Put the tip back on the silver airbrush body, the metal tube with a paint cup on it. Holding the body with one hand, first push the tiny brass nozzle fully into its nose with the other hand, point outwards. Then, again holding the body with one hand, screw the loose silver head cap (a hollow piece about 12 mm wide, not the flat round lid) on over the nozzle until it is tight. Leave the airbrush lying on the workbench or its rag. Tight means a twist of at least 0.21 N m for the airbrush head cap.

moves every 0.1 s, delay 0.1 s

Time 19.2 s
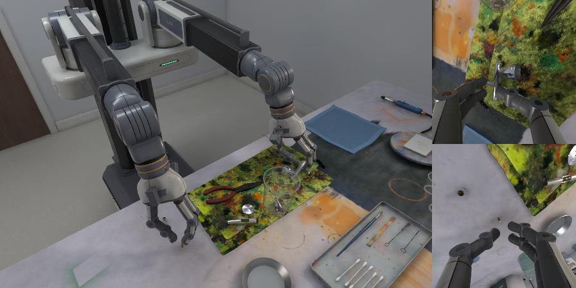C539 R472623328522593469596474492013t500484645i512514647m488514647e447567369 L545631387527594480424534556015t500496638i512463647m488463647e517571421

L499508502500501500500
L499504501
hold
hold
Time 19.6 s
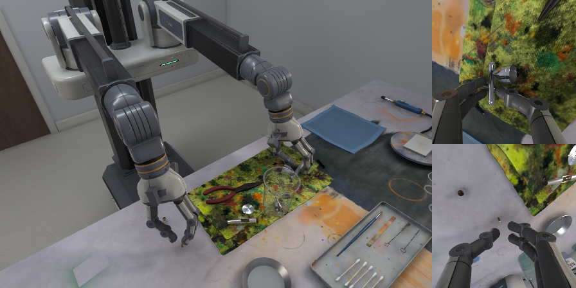C539 R472623328522593469596474492013t500484645i512514647m488514647e447567369 L544634387527594480425534557015t500496638i512463647m488463647e516574422

L500499501
Li500507500m500507500
Li500504501m500504501
Li500504501m500504501
Li500505501m500504501
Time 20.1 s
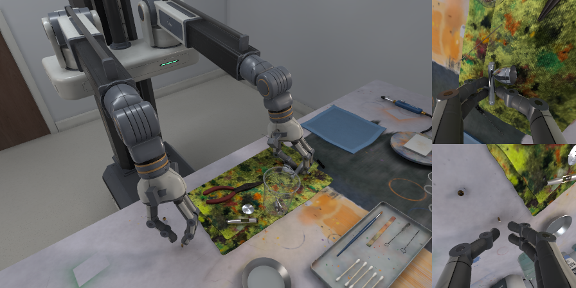C539 R472623328522593469596474492013t500484645i512514647m488514647e447567369 L545634387527594480425534557013t500496638i512465647m488465647e516574422

Lm500505500
Li500506500m500506500
Li500507499m500506500
Li500507499m500506500
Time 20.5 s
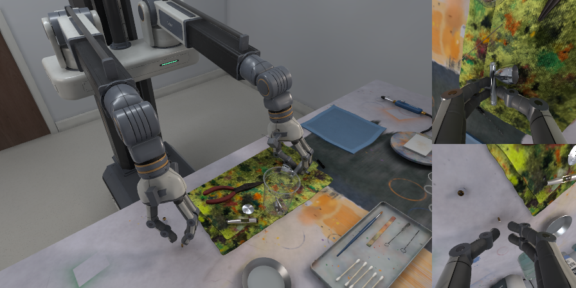C539 R472623328522593469596474492013t500484645i512514647m488514647e447567369 L545634387527594480425534557008t500496638i512470648m488470648e516574422

Lt500502501i500507499m500506500
Lt500502502
Lt500502502i500505499
Li499504499m501504499
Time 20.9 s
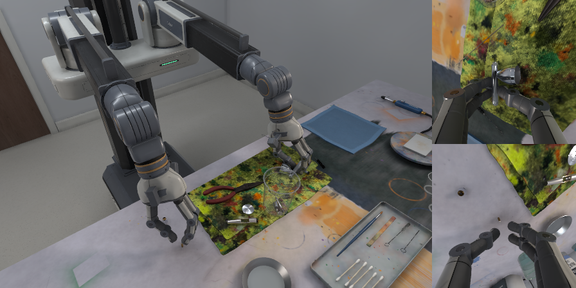C539 R472623328522593469596474492013t500484645i512514647m488514647e447567369 L545634387527594480425534557007t500498639i512474648m488474648e516574422

hold
L499500501
L497500503
L493500507
L489500511
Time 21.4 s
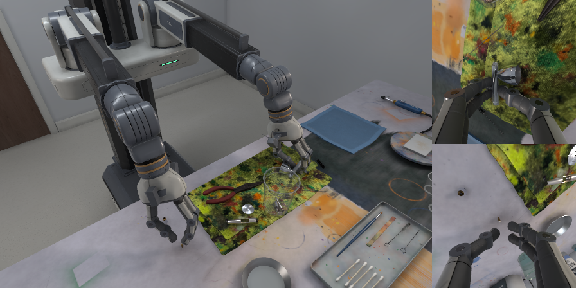C539 R472623328522593469596474492013t500484645i512514647m488514647e447567369 L544634388527594480425534557007t500498640i512474648m488474648e516574423

L486500514
L485500515
L485499516
L485499516
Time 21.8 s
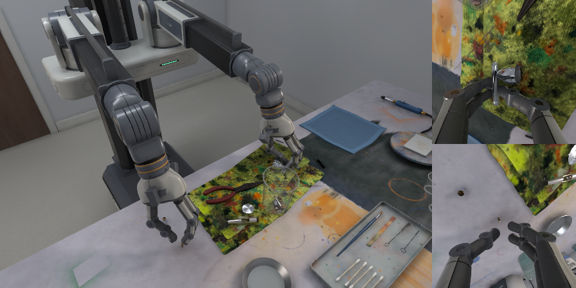C539 R472623328522593469596474492013t500484645i512514647m488514647e447567369 L539634392527594479425534557007t500498640i512474648m488474648e511574427

L485500516
L485500515
L485499515
L485499515
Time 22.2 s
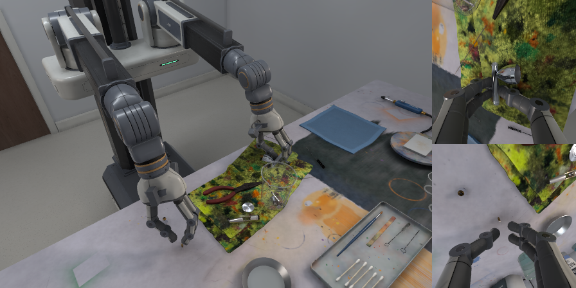C539 R472623328522593469596474492013t500484645i512514647m488514647e447567369 L534634398527594479425534557007t500498640i512474648m488474648e505574434

L485499515
L488499513
L491499509
L495500505
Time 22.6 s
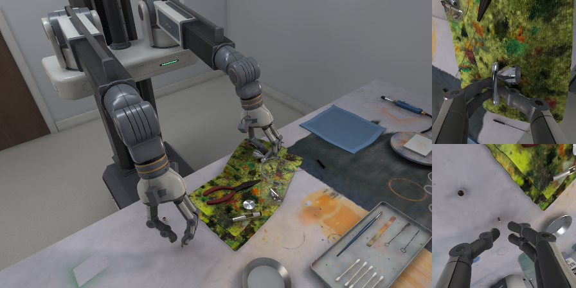C539 R472623328522593469596474492013t500484645i512514647m488514647e447567369 L527633404527594479425534557007t500498640i512474648m488474648e500574439

hold
L500499501
hold
hold
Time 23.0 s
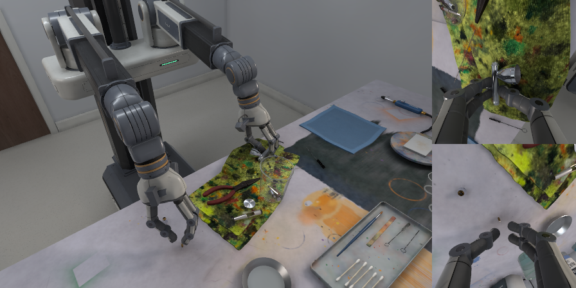C539 R472623328522593469596474492013t500484645i512514647m488514647e447567369 L526634405527594480425534557007t500498640i512474648m488474648e499574440

hold
hold
hold
hold
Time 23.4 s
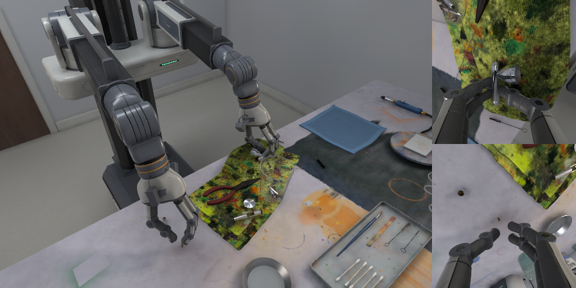C539 R472623328522593469596474492013t500484645i512514647m488514647e447567369 L526633405527594480425534557007t500498640i512474648m488474648e499574440

hold
Lt500497497i500494500m500494500
Lt500496497
Lt500496497i500493501m500493501
Lt500498499i500493501m500493501
Lt500500501i500493500m500493500
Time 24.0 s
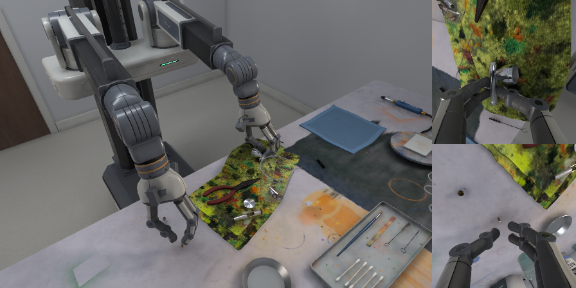C539 R472623328522593470596474492013t500484645i512514647m488514647e447567369 L526634405527594480425534557009t500495637i512469648m488469648e499574440

Lt500501501
Li500499499m500498499
Li500502499m500501499
Li500502499
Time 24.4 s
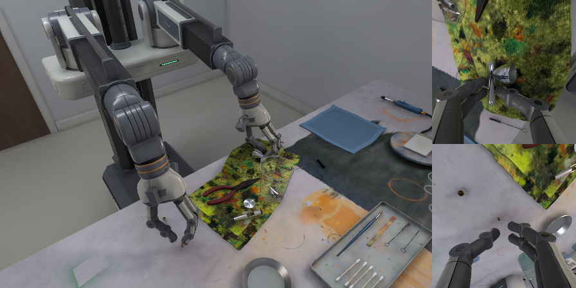C539 R472623328522593469596474492013t500484645i512514647m488514647e447567369 L526634405527594480425534557015t500495638i512463648m488463648e499574440

Li500501499m500501499
Lm500500499
hold
L500497501t500501500i500499500
L500486500501500502500
L501476500502500504500
L502478499505500509500
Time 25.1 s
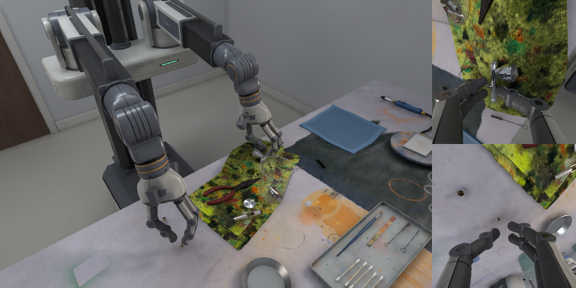C539 R472623328522593470596474492013t500484645i512514647m488514647e447567369 L526632405526595480425533557014t500496638i512464647m488464647e499572440

L503486497507500513500
L505491496508499515500
L505492497509499515500
L504493497509500515500
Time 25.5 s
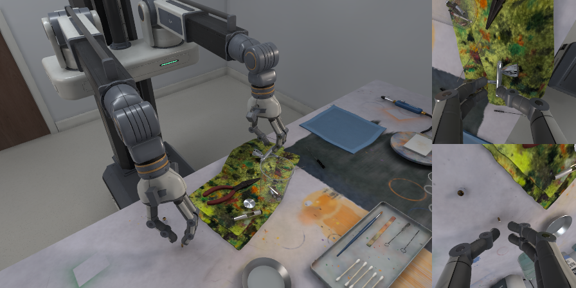C539 R472623328522593470596474492013t500484645i512514647m488514647e447567369 L528625404510599488421515559015t500496638i512464647m488464647e509564433

L504493497508500514500
L502495498505500509500
L500497500502500504500
hold
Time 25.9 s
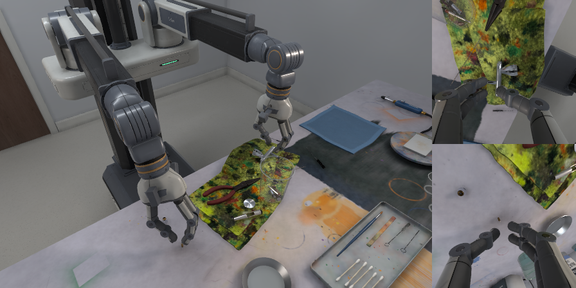C539 R472623328522593470596474492013t500484645i512514647m488514647e447567369 L529623403491600499420493559015t500496638i512464647m488464647e521562425

hold
hold
Lt500510506i500494501m500494501
Lt500530513i500487502m500482503
Lt500557513i500472502m500474502
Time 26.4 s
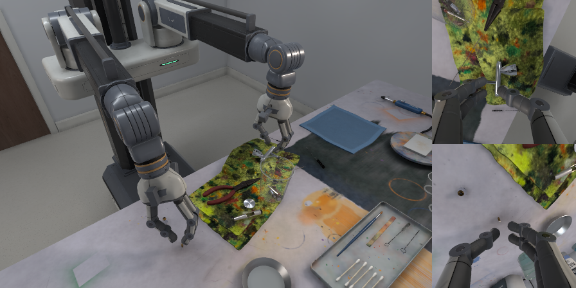C539 R472623328522593469596474492013t500484645i512514647m488514647e447567369 L529623403491600499420493559023t500501641i512461648m488461647e521562425

Lt500564503i500471499m500469498
Lt500547497m500478497
Lt500526493i500487497m500487497
Lt500512496
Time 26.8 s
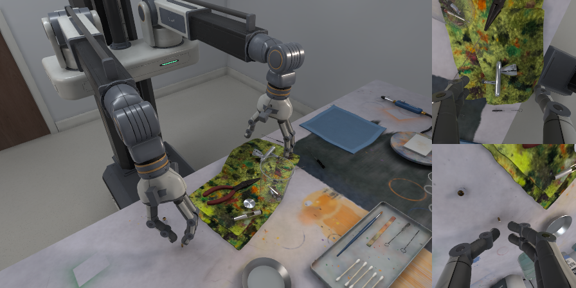C539 R472623328522593469596474492013t500484645i512514647m488514647e447567369 L529623403491600499420493559113t500562650i512433648m488431648e521562425

Lt500508497
Li500498500
Lt500493499i500508500m500508500
Lt500487500i500512500m500512500
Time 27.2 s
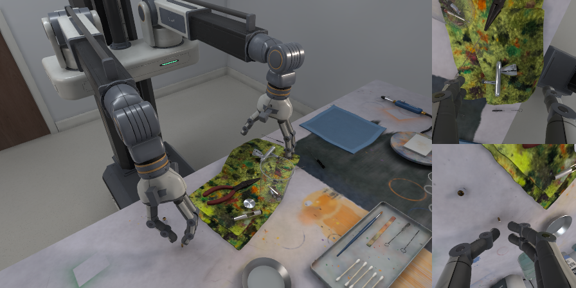C539 R472623328522593469596474492013t500484645i512514647m488514647e447567369 L529623403491600499420493559126t500576646i512426647m488427647e521562425

Li500511500m500512500
Lt500491499i500510499m500511499
Lt500493500i500511500m500511500
Lt500494500i500511500m500512500
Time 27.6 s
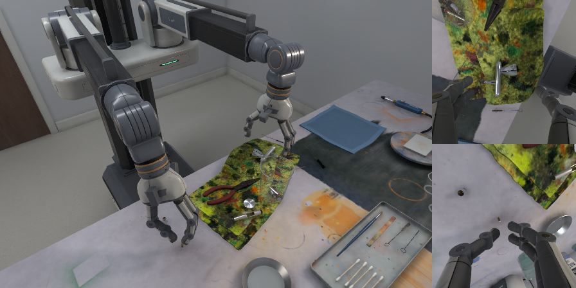C539 R472623328522593469596474492013t500484645i512514647m488514647e447567369 L529623403491600499420493559102t500561646i512442647m488443647e521562425

Lt500494500i500512500m500513499
Lt500493500i500511497m500512495
Lt500492500i500511493m500512490
Lt500492500i500512487m500513486
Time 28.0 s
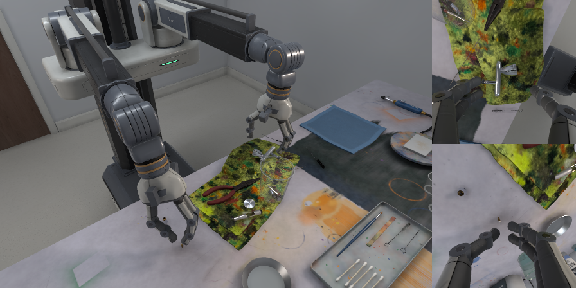C539 R472623328522593469596474492013t500484645i512514647m488514647e447567369 L529623403491600499420493559079t500553646i512456645m488458644e521562425

Lt500491497i500512487m500511489
Lt500491493i500511490m500510493
Lt500491490i500510496m500510498
Lt500487486i500509498m500506499
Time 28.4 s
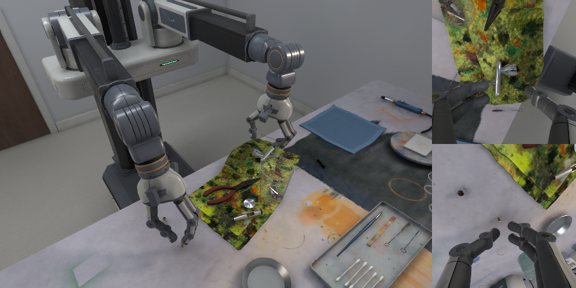C539 R472623328522593469596474492013t500484645i512514647m488514647e447567369 L529623403491600499420493559053t500542641i512471631m488472631e521562425

Lt500489490i500505500m500505500
Lt500491494i500505500m500504500
Lt500494498
Lt500495500
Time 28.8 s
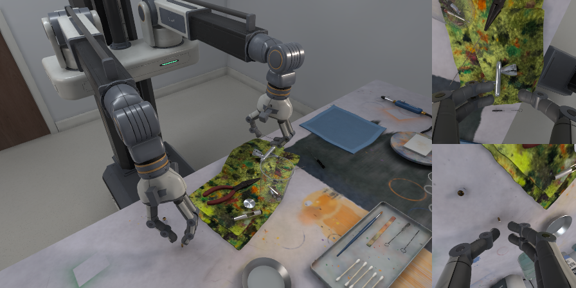C539 R472623328522593469596474492013t500484645i512514647m488514647e447567369 L529623403491600499420493559035t500530630i512478631m488478631e521562425

Lt500494500
Li500501499m500501499
Lt500498500i500501500m500500499
Lt500499499i500502499m500502499
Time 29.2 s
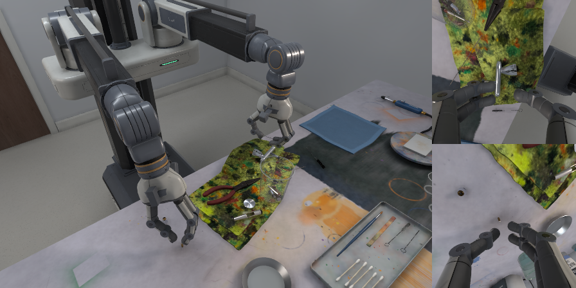C539 R472623328522593469596474492013t500484645i512514647m488514647e447567369 L529623403491600499420493559025t500523629i512480630m488480630e521562425

L500499501t500496498i500504499m500504499
Lt500499500i500499500m500499501
L500500501
hold
Lm500499500
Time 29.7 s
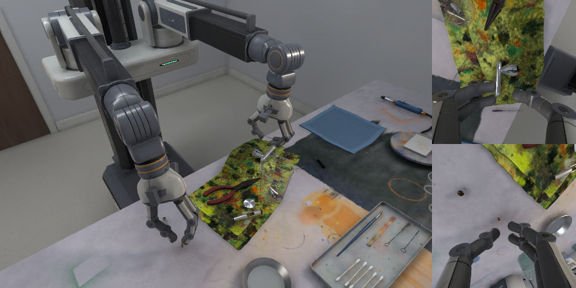C539 R472623328522593469596474492013t500484645i512514647m488514647e447567369 L529624403491600499420493559023t500521629i512481630m488481630e521562425

L499500501
hold
L500500500
hold
L500500501
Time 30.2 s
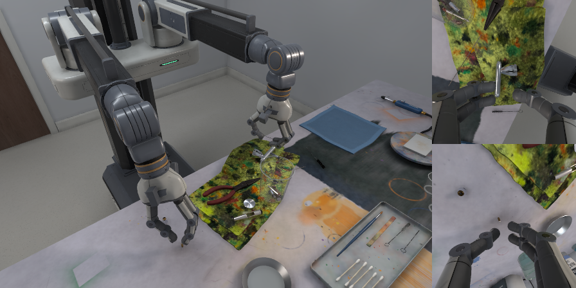C539 R472623328522593469596474492013t500484645i512514647m488514647e447567369 L529624403491600499420493559024t500521629i512480630m488480630e521563425

hold
L499500501
hold
L499500501
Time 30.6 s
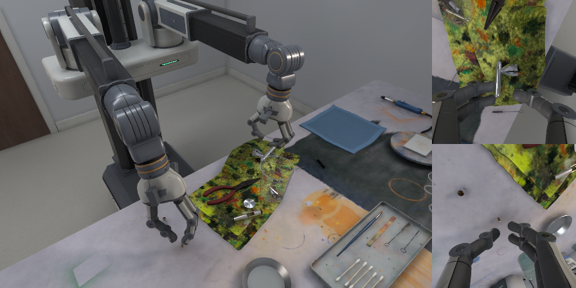C539 R472623328522593469596474492013t500484645i512514647m488514647e447567369 L529625403491600499420493559024t500521629i512480630m488480630e521563425

L500500501
hold
L500500501
hold
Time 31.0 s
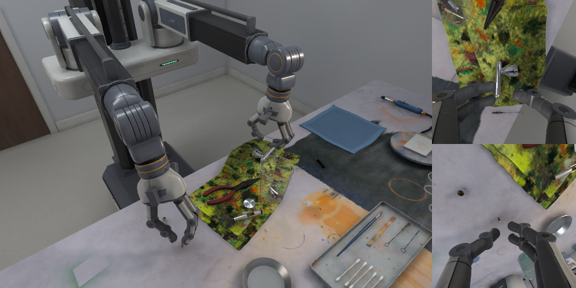C539 R472623328522593469596474492013t500484645i512514647m488514647e447567369 L529625403491600499420493559024t500521629i512480630m488480630e521564425

hold
L499500501
hold
hold
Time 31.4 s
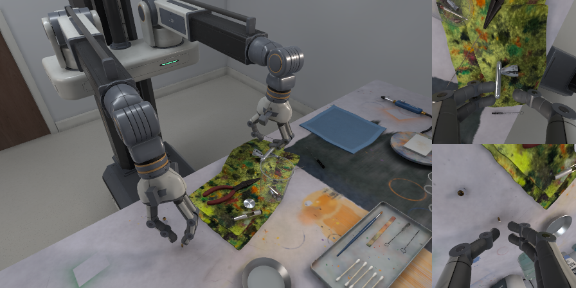C539 R472623328522593469596474492013t500484645i512514647m488514647e447567369 L529626403491600499420493559024t500521629i512480630m488480630e521564425

L500499500
L500500500
hold
L500500501
hold
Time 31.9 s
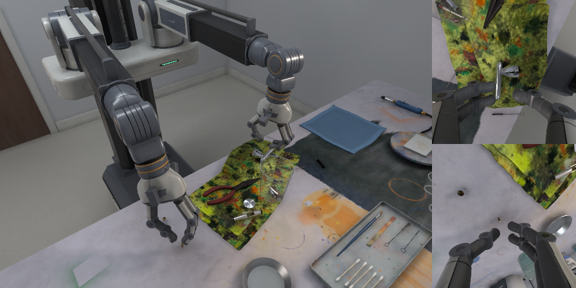C539 R472623328522593469596474492013t500484645i512514647m488514647e447567369 L529626403491600499420493559024t500521629i512480630m488480630e521565425

L499500501
hold
L499500501
hold
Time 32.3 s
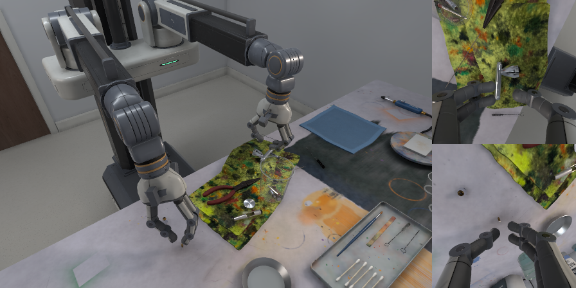C539 R472623328522593469596474492013t500484645i512514647m488514647e447567369 L529627403491600499420493559024t500521629i512480630m488480630e521565425

hold
L500499501
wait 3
R499505501 L503506499500501497500
R499511500 L505514497501502495500
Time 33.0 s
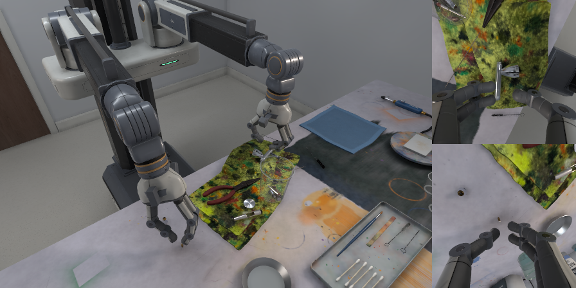C539 R472623328522593469596474492013t500484645i512514647m488514647e447567369 L529627403491600499420493559024t500521629i512480630m488480630e521565425

R499512499 L504515497501502496500
R499509500 L502512499501501498500
R499508501500501500500 L500510500
R499507500 L499508500
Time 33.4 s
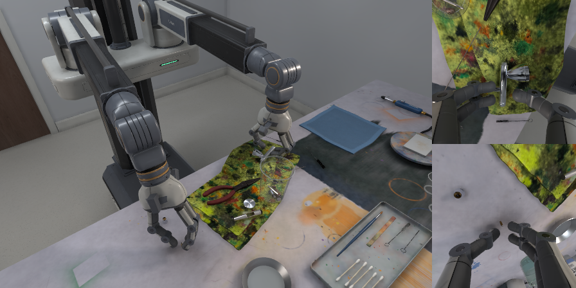C539 R472628328522593469596474492013t500484645i512514647m488514647e447571369 L531633402496600501421496561024t500521629i512480630m488480630e520570423

L499504501
hold
hold
hold
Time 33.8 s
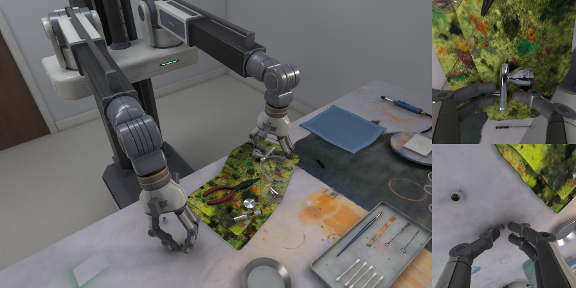C539 R472630328522593469596474491013t500485645i512514647m488514647e447573369 L530636402496600501421496561024t500521629i512480630m488480630e520573423

R500499501t500505500i500495500m500495500
hold
Rt500505500i500495500m500495500
Rt500505500i500494500m500494500 Li500500501
Rt500505500i500495500m500495500
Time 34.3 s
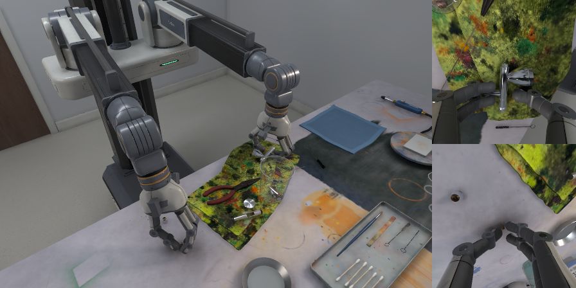C539 R472631328522593469596474491004t500489645i512510647m488510647e447573369 L530636402496600501421496561024t500521629i512480630m488480630e520573423

Rt500505500i500495500m500495500 Lm500499501
Rt500503499i500497499m500497499
Rt500503498i500496498m500498498
Rt500505498i500494498m500496499 Li500501500
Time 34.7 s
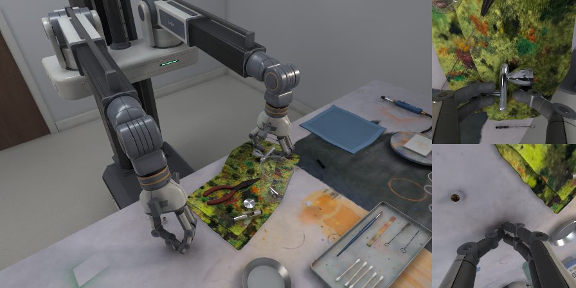C539 R472630328522593469596474491000t500493646i512507647m488505647e447573369 L530636402496600501421496561025t500521629i512480631m488480631e520573423

Rm500497499
hold
R499499501i500495498
hold
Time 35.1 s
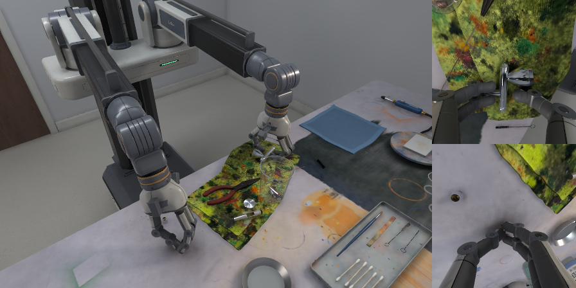C539 R472630328522593469596474491000t500494645i512506647m488504646e447573369 L530636402496600501421496561024t500521629i512480631m488480631e520573423

hold
Li500500499
Lm500500499
hold
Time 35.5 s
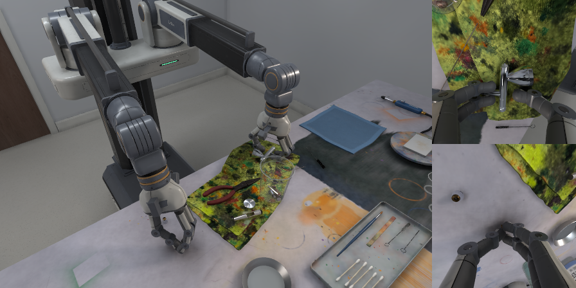C539 R472630328522593469596474491000t500494645i512506647m488504646e447573369 L530636402496600501421496561024t500521629i512480631m488480631e520573423

hold
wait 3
Lm500500501
hold
Li500500501
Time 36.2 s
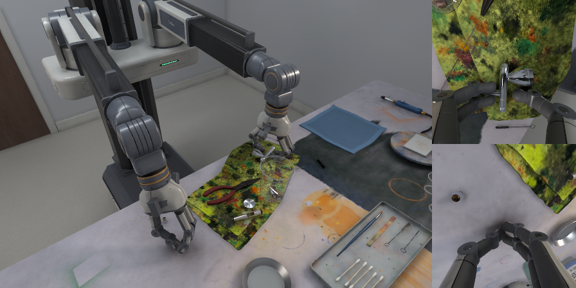C539 R472631328522593469596474491000t500494645i512506647m488504646e447573369 L530636402496600501421496561024t500521629i512480630m488480630e520573423

hold
Lt500495500i500505500m500505500
hold
Li500505500m500505500
Lt500497500i500505500m500505500
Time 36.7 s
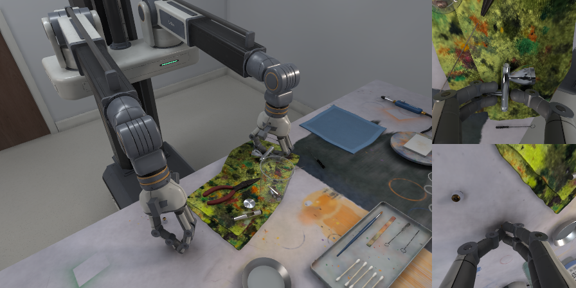C539 R472631328522593469596474491000t500494645i512506647m488504646e447573369 L530636402496600501421496561017t500517629i512484630m488484631e520573423

Lt500497500i500505500m500505500
Lt500497500i500505500m500505500
Lt500502500i500505500m500505500
Li500505500m500505500
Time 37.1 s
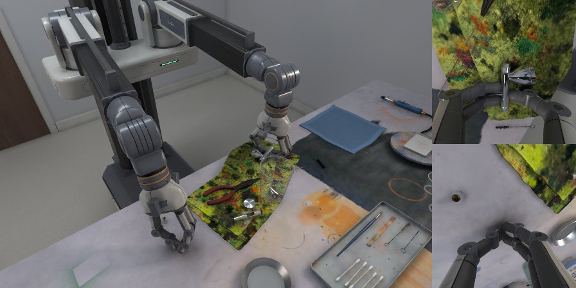C539 R472631328522593469596474491000t500494645i512506647m488504646e447573369 L530636402496600501421496561010t500515630i512488631m488489631e520573423

Li500500499m500506500
Lm500506500
Lt500498499i500501499m500501499
Lt500494498i500504499m500502498
